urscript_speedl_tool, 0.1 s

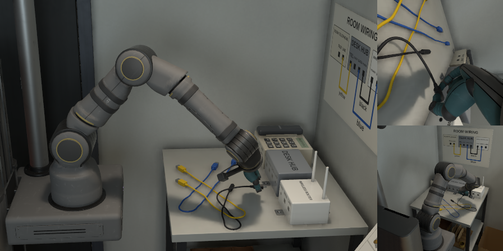R 202 724 1278, 43 90 1, -3 1 100, 3, tips 15 27 90, 15 48 92, 6 37 54. Base. Camera 767, 1 39 92, 100 -2 0

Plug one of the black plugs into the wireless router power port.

speedl(in_tool([-0.019, 0.005, 0.024, -0.06, -0.07, -0.07]), a=5)
rq_move(255)
set_thumb([0.000, 0.000, 0.000])
set_index([0.000, 0.000, 0.000])
set_middle([0.000, 0.000, 0.000])
set_base([0.000, 0.000, 0.00])
